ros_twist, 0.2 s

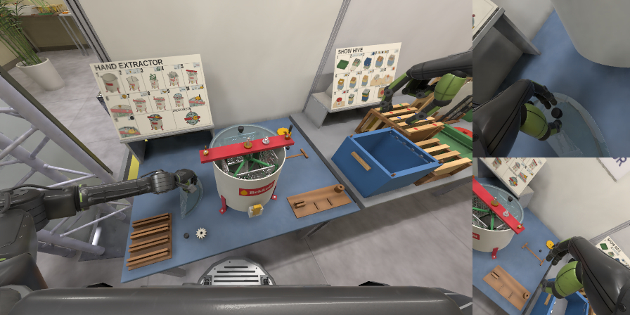R 401 -369 1191, 0 -1 -100, 90 43 -1, 36, tips 15 21 125, 24 73 125, 6 72 125, -10 40 66, -21 39 60. L 470 210 740, -1 0 -100, -96 27 1, 29, tips 15 -25 124, 23 -68 125, 6 -69 125, -10 -40 66, -22 -39 60. Base. Camera 99 -1 1397, 64 0 -77, 0 -100 0

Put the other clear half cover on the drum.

right_twist: {linear: {x: 0.000, y: 0.000, z: 0.000}, angular: {x: 0.00, y: 0.00, z: 0.00}}
right_gripper: {position: 0.037}
right_thumb: {thumb_x: 0.000, thumb_y: 0.000, thumb_z: 0.000}
right_index: {index_x: 0.000, index_y: 0.000, index_z: 0.000}
right_middle: {middle_x: 0.000, middle_y: 0.000, middle_z: 0.000}
right_ring: {ring_x: 0.000, ring_y: 0.000, ring_z: 0.000}
right_little: {little_x: 0.000, little_y: 0.000, little_z: 0.000}
left_twist: {linear: {x: 0.000, y: -0.001, z: -0.037}, angular: {x: 0.00, y: 0.00, z: 0.00}}
left_gripper: {position: 0.022}
left_thumb: {thumb_x: 0.001, thumb_y: -0.012, thumb_z: 0.000}
left_index: {index_x: 0.000, index_y: 0.019, index_z: 0.000}
left_middle: {middle_x: 0.000, middle_y: 0.019, middle_z: 0.000}
left_ring: {ring_x: 0.000, ring_y: 0.000, ring_z: 0.000}
left_little: {little_x: 0.000, little_y: 0.000, little_z: 0.000}
cmd_vel: {linear: {x: 0.000, y: 0.000}, angular: {z: 0.00}}
